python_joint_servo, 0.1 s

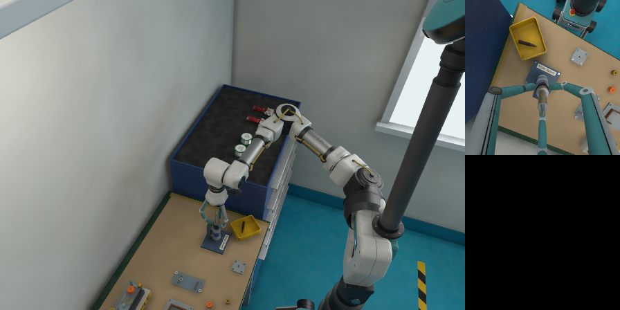R joints 107 42 -102 115 97 -83 -7, 550 -139 138, -1 0 -100, 21 98 0, 33, tips 0 -23 200, 19 11 200, -20 11 200. Torso joints 302. Camera 357 721 1340, 12 -72 -69, -98 -20 4
arm.servo_j([1.862, 0.741, -1.775, 2.008, 1.694, -1.457, -0.117])
arm.gripper.move(0.033)
arm.move_thumb(0.000, -0.023, 0.200)
arm.move_index(0.019, 0.011, 0.200)
arm.move_middle(-0.020, 0.011, 0.200)
torso.move(0.302)

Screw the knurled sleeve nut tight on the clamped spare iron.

arm.servo_j([1.856, 0.741, -1.756, 2.010, 1.693, -1.474, -0.710])
arm.gripper.move(0.032)
arm.move_thumb(0.000, -0.022, 0.200)
arm.move_middle(-0.019, 0.011, 0.200)
torso.move(0.299)
